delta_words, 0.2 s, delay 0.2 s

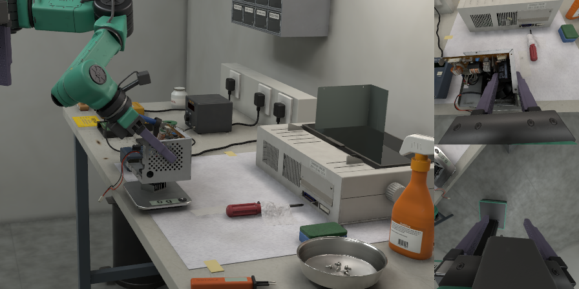R -370 222 1067, 0 100 0, -41 0 -91, 80. L -93 414 1323, 65 71 27, 39 -1 -92, 36. Camera 1327, 1 28 96, 100 -3 0

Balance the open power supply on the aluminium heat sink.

R right 0 tipaway 0 L left 26 down 7 near 5 tipaway 1 close 36
